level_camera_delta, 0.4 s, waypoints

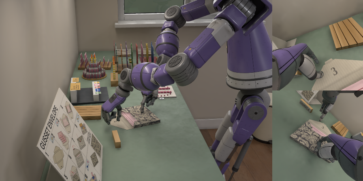R 75 698 1524, 14 99 6, -91 15 -40, 0, tips 33 78 94, 29 110 121, 5 40 64, -10 38 59. L -108 698 1375, 11 98 17, 91 -17 38, 17, tips 15 -24 124, 15 -69 125, 6 -44 74, -10 -40 66. Base. Camera 730, 0 37 93, 100 1 0

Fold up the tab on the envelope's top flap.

R504506502501500498500t500500501i499491503m500500500r500500500 L508510502501501497499t500500500i500500500m500500501r500500500
